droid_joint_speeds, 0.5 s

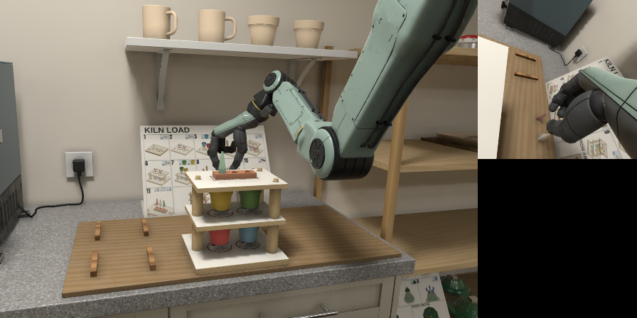R joints 32 29 87 33 -91 -51, 664 -217 182, 5 1 -100, 89 45 5, 15, tips 20 39 148, 31 73 150, 8 73 150, -14 48 80. Torso joints 825. Base. Camera -67 548 426, 65 -73 -20, -74 -67 4

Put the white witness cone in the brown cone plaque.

[0.09, 0.34, -0.91, 0.23, 0.15, -0.75, 0.88, 0.000, 0.000, 0.000, 0.000, 0.000, 0.000, 0.000, 0.000, 0.000, 0.000, 0.000, 0.000, 0.000, 0.000, 0.000, 0.000]
